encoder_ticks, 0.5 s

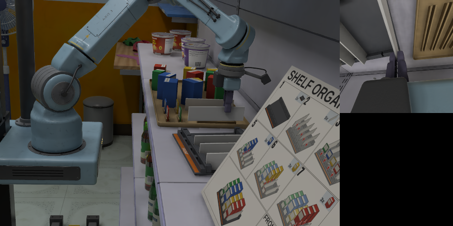R joints -28 40 -65 102 18 77 103, 528 -128 81, 0 0 -100, -7 100 0, 3. Torso joints 541. Base. Camera 251 -1193 413, 11 94 -31, 99 -10 6
1734,2501,1304,3212,2258,2919,3221,3,541,0,0,2048

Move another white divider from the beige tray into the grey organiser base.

1834,2513,1337,3194,2264,2908,3142,0,541,0,0,2048
